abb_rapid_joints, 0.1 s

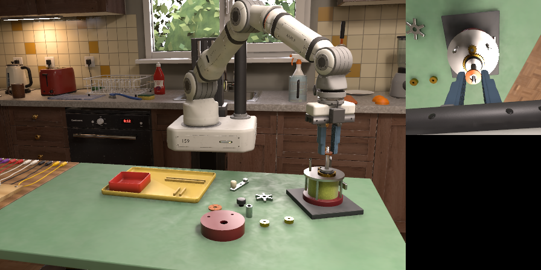R joints -39 48 68 0 64 20, 580 424 157, 0 0 -100, -33 94 0, 24. Torso joints 535. Base. Camera 1568 271 438, -96 -17 -24, -17 99 -2
MoveAbsJ [-39.1,47.7,67.9,0.1,64.5,19.5], vmax, fine, tool0;
g_MoveTo 23.6;
Set_torso [535.4];
Set_base [0.0,0.0,0.0];

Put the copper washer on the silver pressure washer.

MoveAbsJ [-39.1,47.8,67.8,0.1,64.4,19.6], vmax, fine, tool0;
g_MoveTo 0.0;
Set_base [0.1,0.0,0.0];
